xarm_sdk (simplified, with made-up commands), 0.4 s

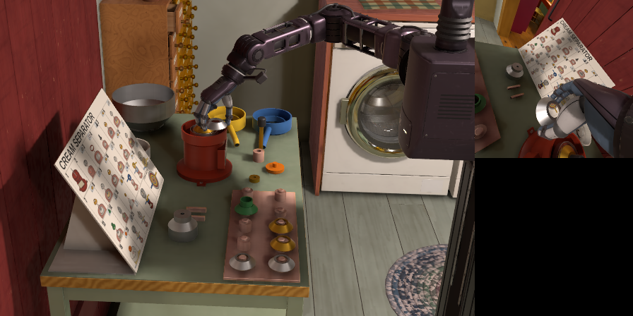R 540 -223 190, 1 1 -100, 87 50 2, 53, tips 12 7 105, 20 72 106, 5 72 105, -8 35 48, -18 35 43. Base. Camera 418 1341 892, 4 -89 -45, -100 -5 2
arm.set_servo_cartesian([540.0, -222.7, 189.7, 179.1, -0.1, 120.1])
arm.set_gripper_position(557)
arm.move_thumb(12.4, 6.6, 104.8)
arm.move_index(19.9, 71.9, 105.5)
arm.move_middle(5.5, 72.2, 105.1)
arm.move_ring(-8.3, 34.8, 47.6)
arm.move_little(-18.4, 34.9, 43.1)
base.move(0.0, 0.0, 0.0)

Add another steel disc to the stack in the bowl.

arm.set_servo_cartesian([572.9, -316.8, 207.8, 179.3, 0.0, 120.1])
arm.set_gripper_position(404)
arm.move_thumb(13.1, 14.6, 104.8)
arm.move_index(19.6, 67.9, 104.8)
arm.move_middle(5.4, 68.6, 104.4)
arm.move_ring(-8.4, 34.4, 48.2)
arm.move_little(-17.9, 34.1, 43.8)
base.move(-0.1, -0.2, 0.0)
